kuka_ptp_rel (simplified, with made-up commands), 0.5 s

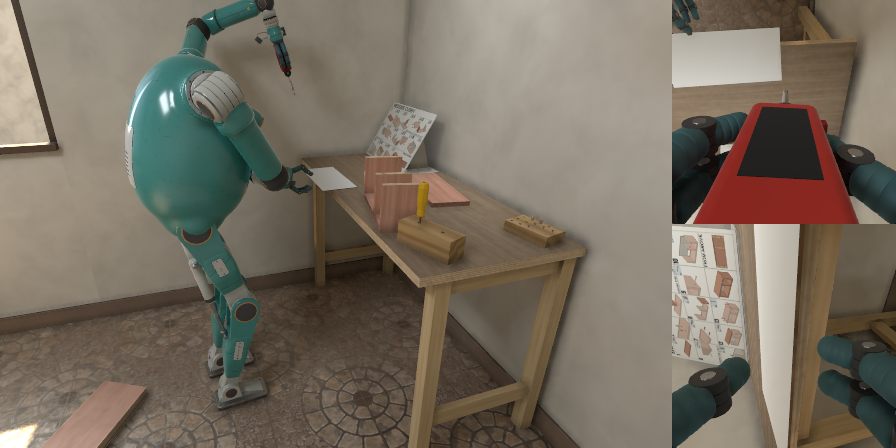R joints 43 -6 -82 70 -42 -79 -83, 435 159 779, 96 11 -27, -27 -4 -96, 40, tips 0 -29 145, 12 28 147, -12 28 147. L joints 131 94 -92 106 -71 94 115, 422 352 1230, 31 3 -95, 21 97 10, 35, tips 0 25 144, 12 -26 146, -12 -26 146. Torso joints 485. Base. Camera -219 -1380 1325, 42 81 -41, 89 -45 1

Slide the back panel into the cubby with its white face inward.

R: PTP_REL {A1 0.42, A2 -0.13, A3 -0.43, A4 -3.23, A5 -1.66, A6 1.28, A7 2.53}
R: GRIP(33.6)
R: SET_thumb({thumb_x 0.0, thumb_y 3.8, thumb_z 0.2})
R: SET_index({index_x 0.0, index_y -5.0, index_z -0.3})
R: SET_middle({middle_x 0.0, middle_y -5.9, middle_z -0.3})
L: PTP_REL {A1 -0.02, A2 -0.03, A3 -0.01, A4 -0.05, A5 -0.01, A6 -0.02, A7 -0.02}
L: GRIP(19.7)
